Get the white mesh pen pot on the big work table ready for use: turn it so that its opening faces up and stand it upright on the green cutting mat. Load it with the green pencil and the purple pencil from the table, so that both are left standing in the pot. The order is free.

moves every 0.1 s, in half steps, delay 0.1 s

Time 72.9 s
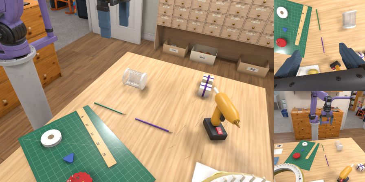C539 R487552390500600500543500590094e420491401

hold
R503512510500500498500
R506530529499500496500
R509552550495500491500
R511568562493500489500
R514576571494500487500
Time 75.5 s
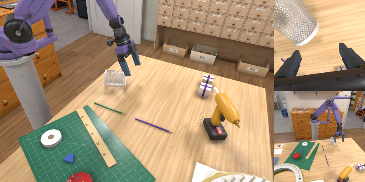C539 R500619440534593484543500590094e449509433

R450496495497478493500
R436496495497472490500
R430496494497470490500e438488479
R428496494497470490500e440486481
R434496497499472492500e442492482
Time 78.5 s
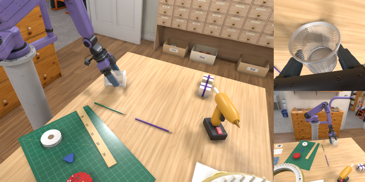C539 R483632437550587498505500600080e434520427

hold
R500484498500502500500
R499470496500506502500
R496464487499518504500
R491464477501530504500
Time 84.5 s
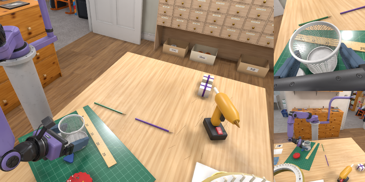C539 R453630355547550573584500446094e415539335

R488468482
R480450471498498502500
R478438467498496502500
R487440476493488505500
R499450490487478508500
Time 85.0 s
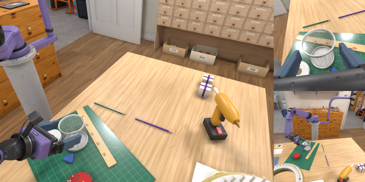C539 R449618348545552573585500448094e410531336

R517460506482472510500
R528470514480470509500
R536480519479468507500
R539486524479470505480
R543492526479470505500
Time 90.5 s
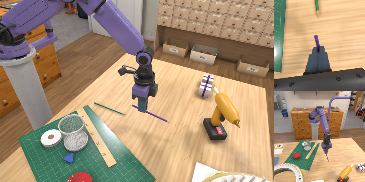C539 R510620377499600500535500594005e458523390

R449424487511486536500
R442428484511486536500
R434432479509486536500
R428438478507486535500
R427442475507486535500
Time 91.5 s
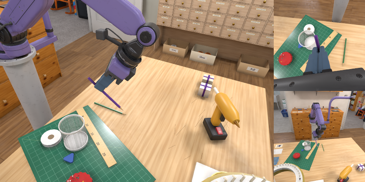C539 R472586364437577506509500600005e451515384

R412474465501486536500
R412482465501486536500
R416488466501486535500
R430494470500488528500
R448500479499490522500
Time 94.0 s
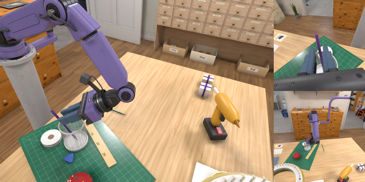C539 R446609353411545494493500600020e456532375

hold
hold
R514494502
R532488504500502498500
R558486516499508490500
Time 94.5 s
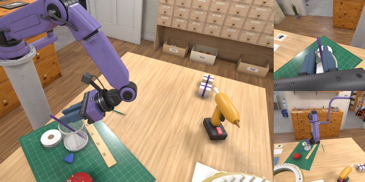C539 R448608353411545494493500600020e456532375

R578492531500516484500
R586508549501522478500
R582524560500526474504
R579536568496526473500
R575544569496526473508
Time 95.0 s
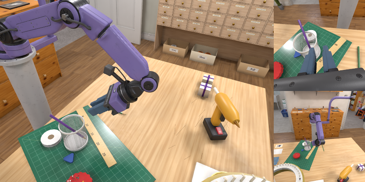C539 R469610365422562509511500599020e462536379

R571550571496526471500
R565556570494526473512
R555564570491526475500
R542566562491526475500
R524554546493520481500
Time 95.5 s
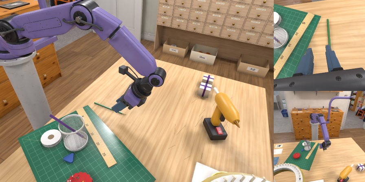C539 R487625384443580521535500594032e467540387

R510538528494512487500e495502505
R502520512497506492500e494502501
hold
hold
hold
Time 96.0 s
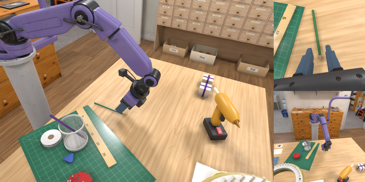C539 R489632390452585523543500590032e467540389

R492514501
R485526504
R487526506
R491520505
hold
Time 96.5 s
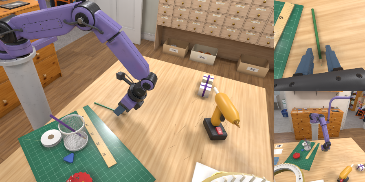C539 R487637391452585523543500590032e467541389

R498502500
hold
R500500500500500500468
hold
hold
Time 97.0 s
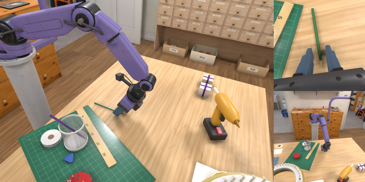C539 R486638391452585523543500590032e467541389

hold
hold
hold
hold
hold
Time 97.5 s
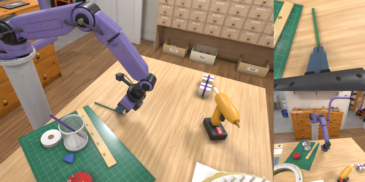C539 R486638391452585523543500590001e467541389

R500488500
R500472498498498498500
R501454496495490489500
R501444494491482480500
R499438490490478474500
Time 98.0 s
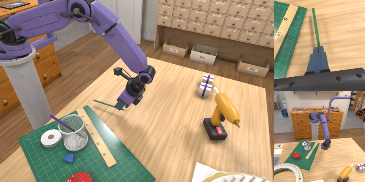C539 R486632390455587520540500592001e465535390

R498438488492478473500
R496440485492476473500
R494440483494476473500
R493440481496476471500
R489442478496476471500
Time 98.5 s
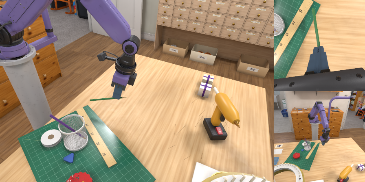C539 R485613386479598504517500599001e450513393

R487444476496476471500
R486446472498478471500
R482448471500478472500
R480450471502476470500
R478452467502476470500
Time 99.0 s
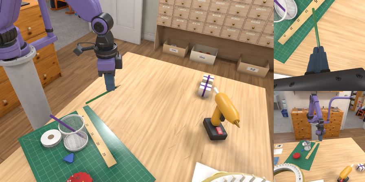C539 R481598379507600501494500600001e429498391

R477454464504476472500
R473458464506476473500
R471462464506476471500
R469464463508476471500
R467468461510476473500e448492479
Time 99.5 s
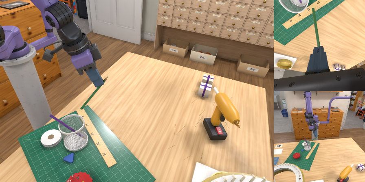C539 R474586369534594510472500596001e407492386

R465474461510474473500e463496477
R463480460512474473500e472500472
R461488458512476473500e481506463
R463494458512476473500e490510456
R470498468511480477500e498512457
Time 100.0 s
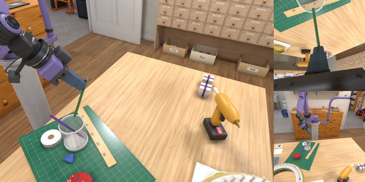C539 R464581358552580530451499587001e397492379

R479500477508486485500e503510468
R490502488
R496502497500498498500
hold
hold
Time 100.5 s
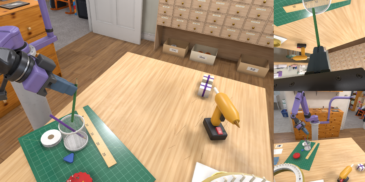C539 R460581354557573538444500583001e397494372

R500512500
R498528498e520506487
R496552497e532514474
R494570497e534524462
R494580497
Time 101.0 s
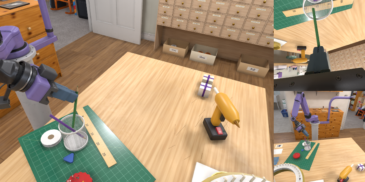C539 R459589353557573538444500583001e401496369

R495580495
R495570495
R494556497
R496536497
R498518498500500502519
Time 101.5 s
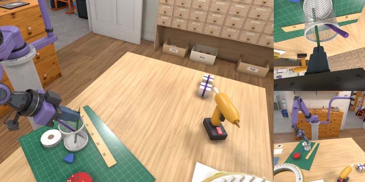C539 R458608353557573539444500583001e408505357

hold
hold
hold
hold
hold
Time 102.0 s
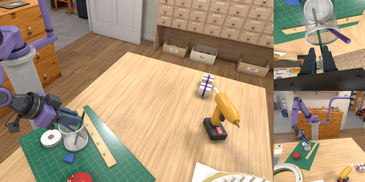C539 R458609352556573538444500583020e409507355

hold
hold
hold
R491486493
R480470485
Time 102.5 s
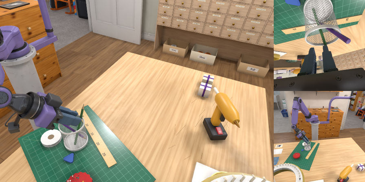C539 R458609352556573539443500582020e409507355

R469444477
R463420477500500500537
R467406479e457454548
R476404484500500500540e468460552
R487420492502500500540e478472543
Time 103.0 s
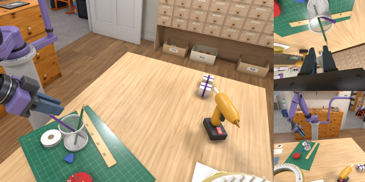C539 R449589347556574538444500583025e398497363

R495444495502500498540
R498472500500498498534
R500492500
R502500500
hold
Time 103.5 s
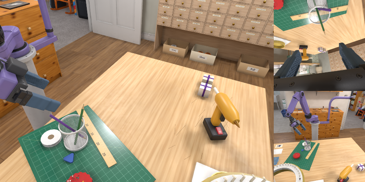C539 R448579346556573539443500582094e394493370

hold
hold
hold
hold
hold
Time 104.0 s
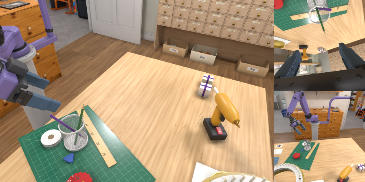C539 R448579346556573539443500582094e394493370

hold
hold
hold
hold
hold
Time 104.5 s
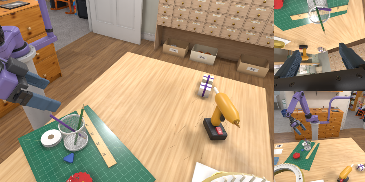C539 R448579346556573539443500582094e394493370

hold
hold
hold
hold
hold
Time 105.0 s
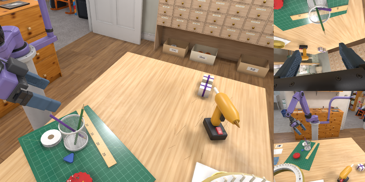C539 R448579346556573539443500582094e394493370

done
